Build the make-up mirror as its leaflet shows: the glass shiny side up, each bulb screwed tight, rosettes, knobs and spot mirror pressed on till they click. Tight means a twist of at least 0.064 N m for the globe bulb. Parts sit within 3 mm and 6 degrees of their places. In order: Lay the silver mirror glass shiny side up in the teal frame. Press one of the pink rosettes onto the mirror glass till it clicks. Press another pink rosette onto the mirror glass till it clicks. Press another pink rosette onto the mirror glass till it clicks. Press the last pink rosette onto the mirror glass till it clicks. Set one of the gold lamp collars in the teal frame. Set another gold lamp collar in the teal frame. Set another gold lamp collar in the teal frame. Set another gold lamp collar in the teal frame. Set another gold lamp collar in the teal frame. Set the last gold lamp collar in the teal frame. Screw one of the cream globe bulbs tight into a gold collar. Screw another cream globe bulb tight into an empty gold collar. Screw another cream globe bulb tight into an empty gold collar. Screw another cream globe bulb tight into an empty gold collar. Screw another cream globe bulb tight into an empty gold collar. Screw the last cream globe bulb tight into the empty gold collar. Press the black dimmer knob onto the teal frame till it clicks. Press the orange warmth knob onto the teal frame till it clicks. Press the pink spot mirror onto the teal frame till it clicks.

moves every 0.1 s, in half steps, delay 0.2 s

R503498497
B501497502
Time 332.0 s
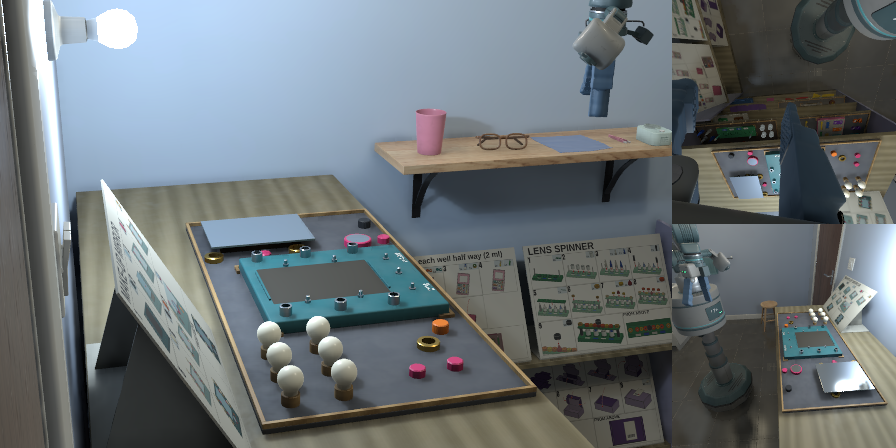C520 R618594653500600500489500401090e671465609

B502490507
B504479513
B506469520
B508460526
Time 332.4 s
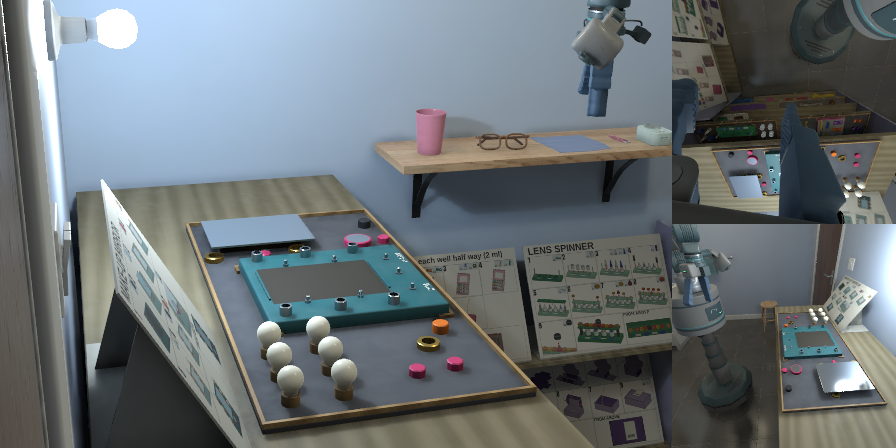C520 R616594654501600500491500400090e670465610

B510452531
B512445536
B513440539
R502498501 B513436541
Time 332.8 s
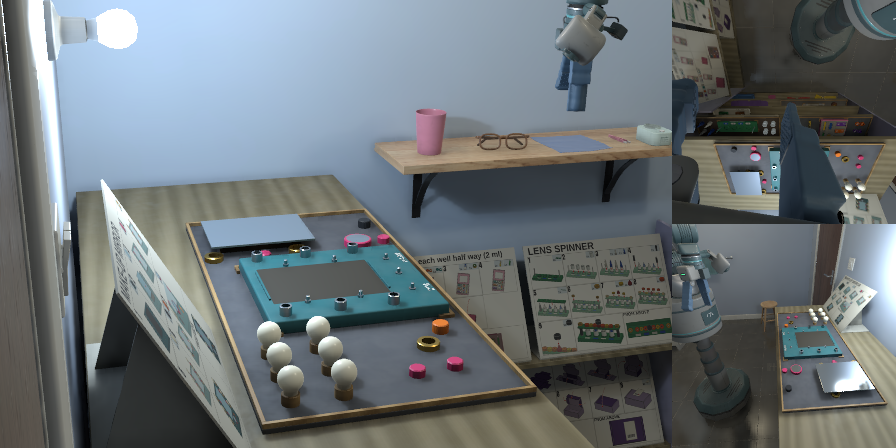C520 R609594666501600500499500400090e667465624

B514434543
B515434543
B514435542
B513439540
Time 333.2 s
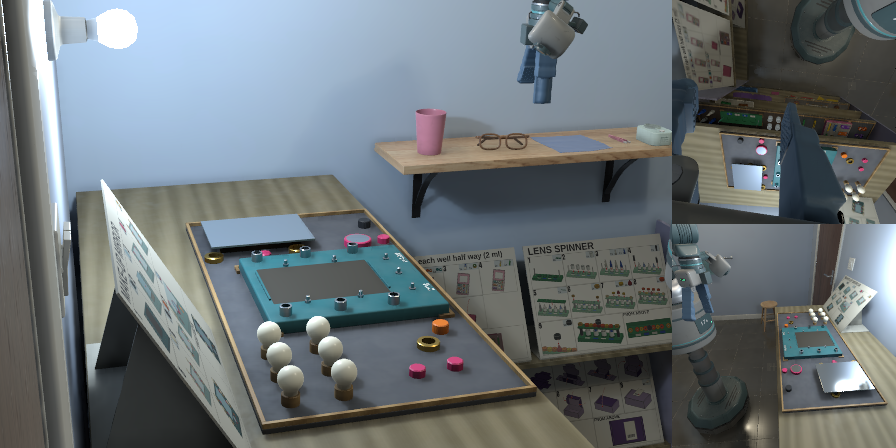C520 R596594682501600500512500401090e659465647

B512444537
B511450532
B509458527
B507467521
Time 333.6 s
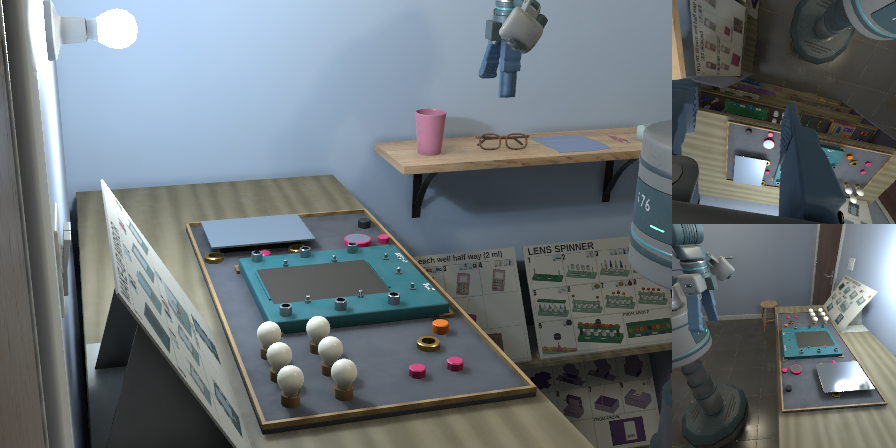C520 R582594695501600500523499403090e648465668

B504476515
B502487509
hold
hold
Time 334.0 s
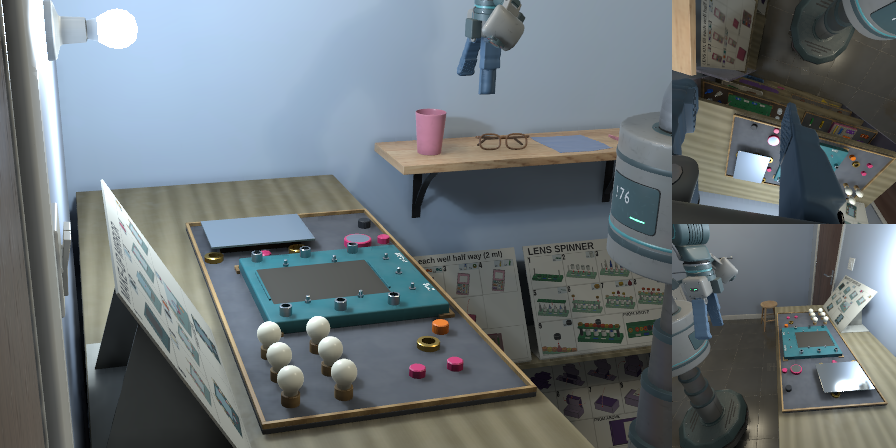C520 R575594701501600500529499404090e641464680

hold
hold
R491504505502502504460
R476510507504504508460
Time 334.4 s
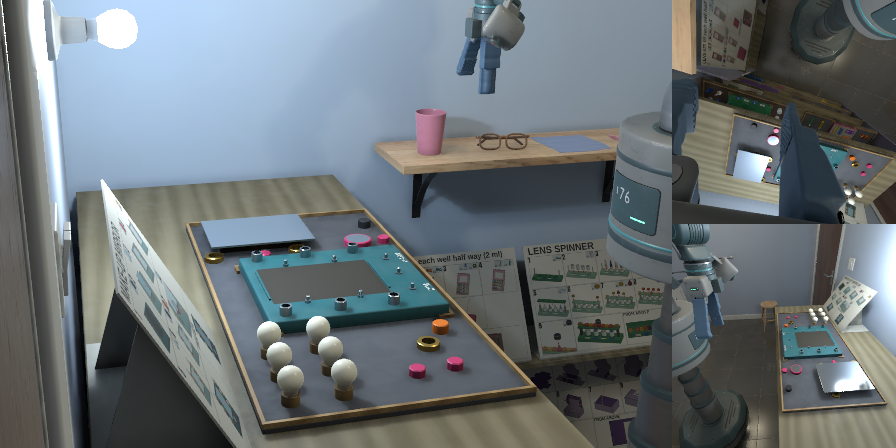C520 R575594700501600500529500404090e641465681

R459518512505512512460
R447522521507522516460
R436528527506534521464
R429530530505546525500
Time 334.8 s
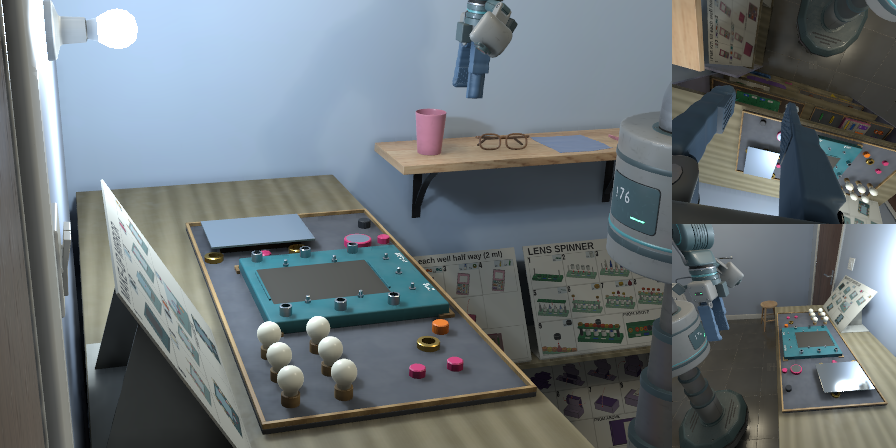C520 R568597703494600503522504403050e637466681

R425530528503552528500
R427530523500550531500
R426528517497540532500
R427528510497528532500
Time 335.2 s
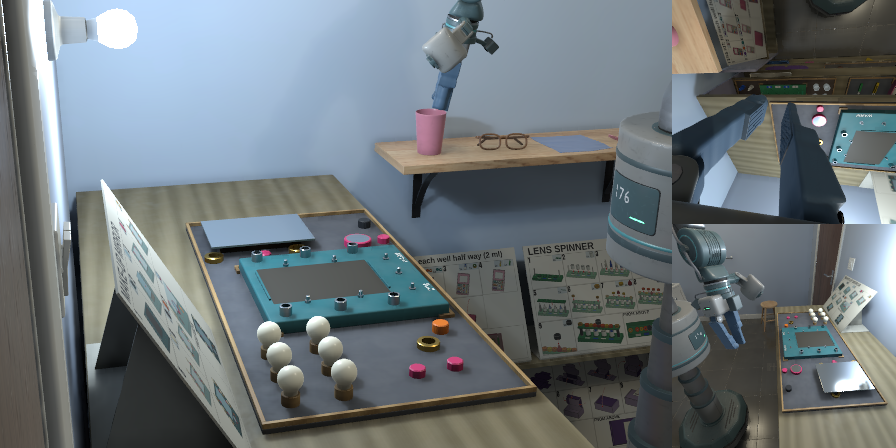C520 R552605710479597510487508401022e627470684

R429528504499512530500
R430528500500500528500
R433526499501496527500
R434528498502496525500
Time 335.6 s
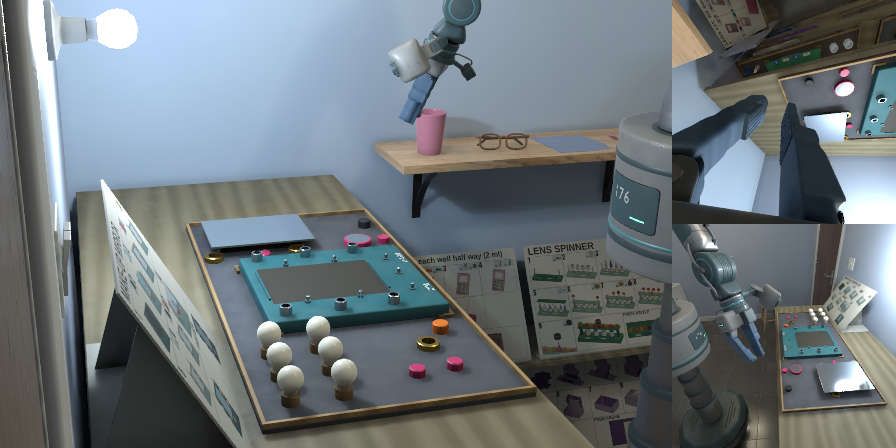C520 R535612712462591513470501405022e617476687

R437528495500496526500
R441528493500496526500
R448528491494500526500
R451528488488508527500
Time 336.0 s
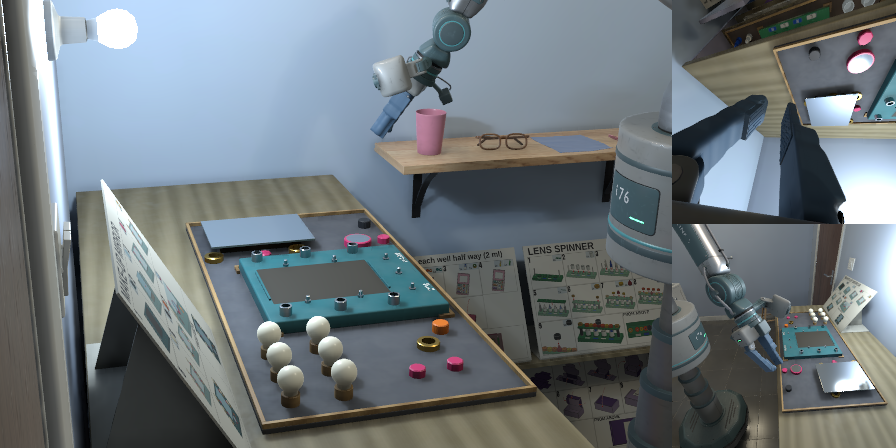C520 R521619711446583512472496404022e608484689

R454530483480514527500
R455530479471520528500
R460530473461524528500
R467532465453524526500
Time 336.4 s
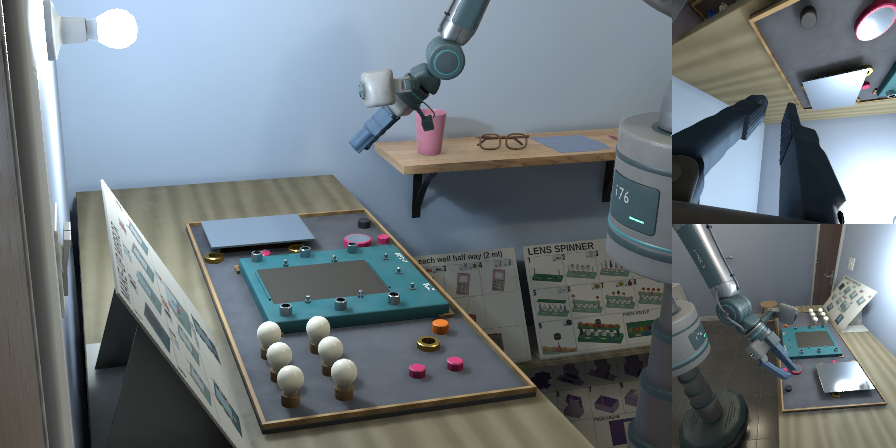C520 R510626709432573509467480408022e598494691

R472532459447524524500
R477534455442524520500
R483534452439520517500
R487534450438518516500
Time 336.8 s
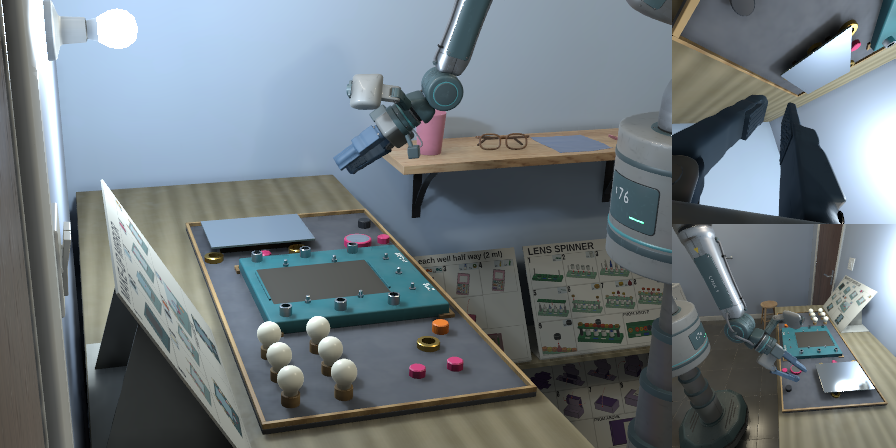C520 R502633701421561499458443429022e590505693

R494532448440514516500
R500532450444510514500
R503528456454504511500
R507524464467500512500
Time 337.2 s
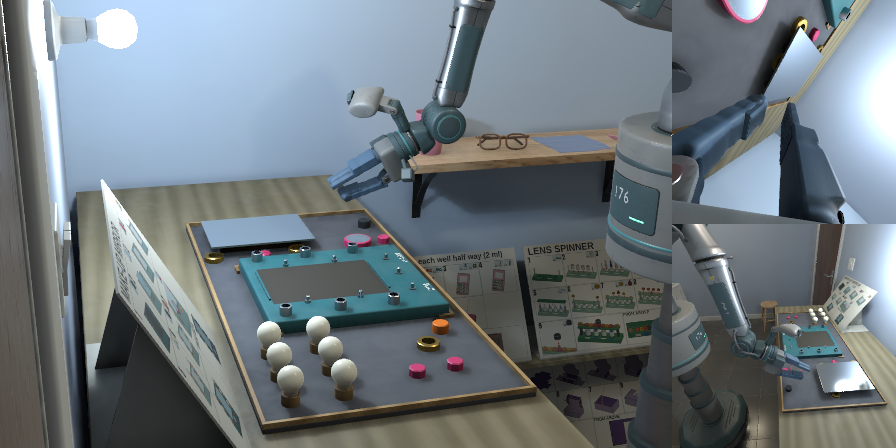C520 R499642691413548485459415468022e583518694

R506518474478500511500
R505514481487500510500
R503518490
R505524497
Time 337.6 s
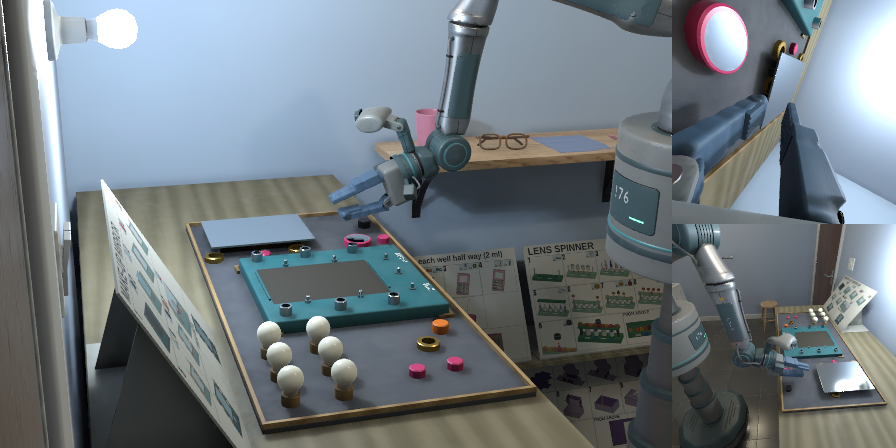C520 R499647684410536476465407490022e578530695

R503520500
R503514500
hold
hold
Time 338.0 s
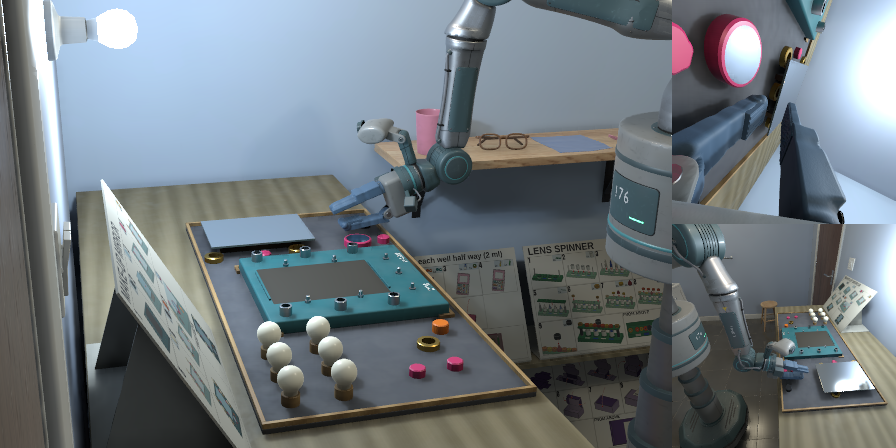C520 R499652684409535476467406491022e576536695

hold
hold
hold
R504496498
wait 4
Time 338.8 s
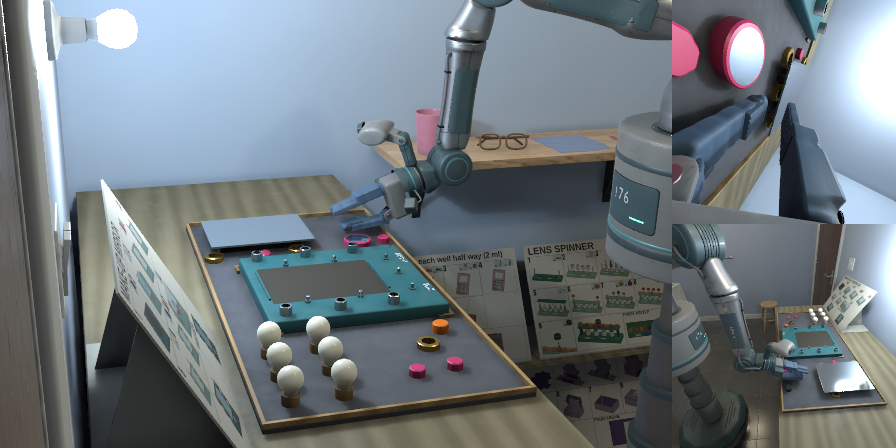C520 R500652683409535476467406491022e576537695

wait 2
R500496497499500502500
R495498496497500503500
R493500496499500504500
R493502496499500504500
R493500496499500504500
R493500499499500504500
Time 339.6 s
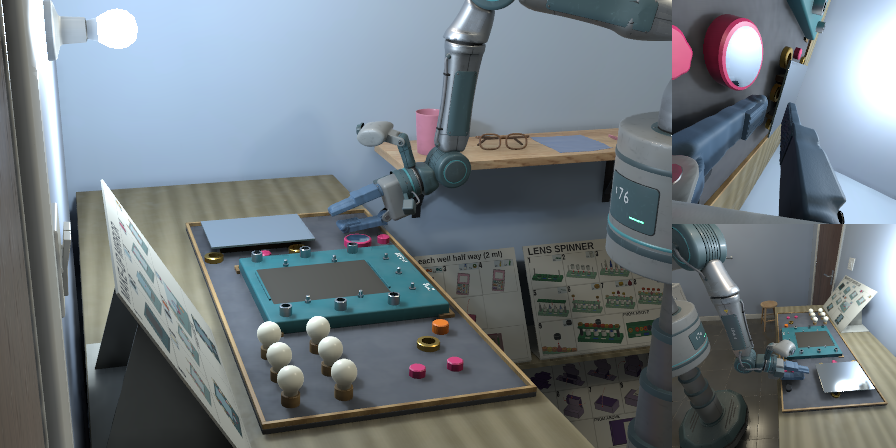C520 R498653683409533475468406492022e576538695

R491500498499500504500
R491500498499500504500
R493500496499500504500
R493500496499500504500
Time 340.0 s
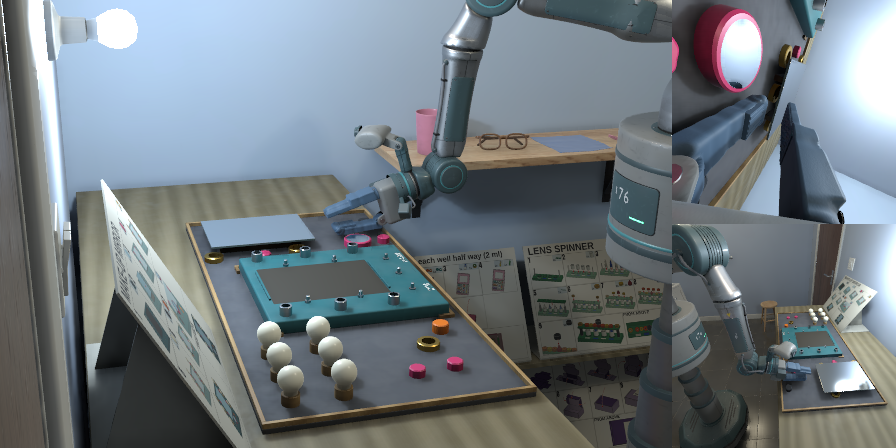C520 R496653683408530475471405492022e575541694

R493500496499500504500
R493500496499500504500
R491500498499500504500
R491498498499500504500
